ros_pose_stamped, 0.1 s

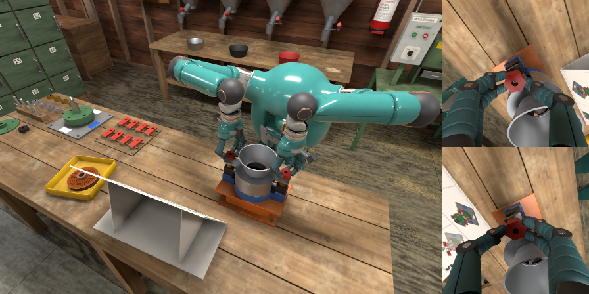R 495 -96 193, -1 1 -100, -93 37 1, 25, tips 0 -22 144, 12 19 146, -12 19 146. L 495 93 193, 0 1 -100, 83 -56 0, 24, tips 0 22 145, 12 -21 146, -12 -19 146. Base. Camera 1025 134 726, -68 -34 -66, -44 90 -1
right_pose: {position: {x: 0.4954, y: -0.0961, z: 0.1928}, orientation: {x: 0.559, y: -0.829, z: -0.007, w: 0.001}}
right_gripper: {position: 0.0245}
right_thumb: {thumb_x: 0.0000, thumb_y: -0.0222, thumb_z: 0.1445}
right_index: {index_x: 0.0115, index_y: 0.0195, index_z: 0.1459}
right_middle: {middle_x: -0.0115, middle_y: 0.0194, middle_z: 0.1458}
left_pose: {position: {x: 0.4951, y: 0.0926, z: 0.1933}, orientation: {x: -0.884, y: -0.467, z: -0.002, w: 0.003}}
left_gripper: {position: 0.0244}
left_thumb: {thumb_x: 0.0000, thumb_y: 0.0217, thumb_z: 0.1447}
left_index: {index_x: 0.0115, index_y: -0.0205, index_z: 0.1461}
left_middle: {middle_x: -0.0115, middle_y: -0.0191, middle_z: 0.1462}
base: {forward: 0.0000, left: 0.0000, turn_left: 0.000}

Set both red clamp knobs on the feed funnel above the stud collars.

right_gripper: {position: 0.0241}
right_thumb: {thumb_x: 0.0000, thumb_y: -0.0232, thumb_z: 0.1445}
right_index: {index_x: 0.0115, index_y: 0.0205, index_z: 0.1459}
right_middle: {middle_x: -0.0115, middle_y: 0.0204, middle_z: 0.1458}
left_pose: {position: {x: 0.4956, y: 0.0934, z: 0.1923}, orientation: {x: -0.884, y: -0.467, z: -0.005, w: 0.006}}
left_gripper: {position: 0.0247}
left_thumb: {thumb_x: 0.0000, thumb_y: 0.0225, thumb_z: 0.1446}
left_index: {index_x: 0.0115, index_y: -0.0215, index_z: 0.1461}
left_middle: {middle_x: -0.0115, middle_y: -0.0202, middle_z: 0.1462}
base: {forward: -0.0001, left: 0.0001, turn_left: 0.000}
